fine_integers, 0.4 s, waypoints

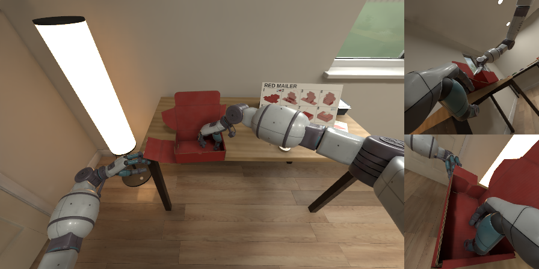R 780 -39 803, 0 -1 -100, 34 94 -1, 42, tips 21 27 153, 30 89 154, 6 90 154. L 679 289 762, 34 -81 -47, -17 44 -88, 43, tips 21 -27 153, 29 -90 154, 6 -89 154. Base. Head 0 43. Camera 212 0 1412, 73 0 -68, 0 -100 0
77982,-3881,80304,5411,30894,-115,4205,2145,2696,15326,3003,8886,15410,596,8995,15428,67879,28865,76222,-4853,24869,-14876,4270,2116,-2652,15298,2949,-8981,15433,573,-8941,15400,0,0,0,0,7506

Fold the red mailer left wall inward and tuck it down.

77868,-4019,79310,5366,30908,-179,4157,2193,2732,15339,3043,8889,15439,600,8986,15432,69354,25857,83662,-3409,25977,-14871,4339,2085,-2634,15302,2944,-8909,15428,574,-9034,15499,3,3,1,7,7516
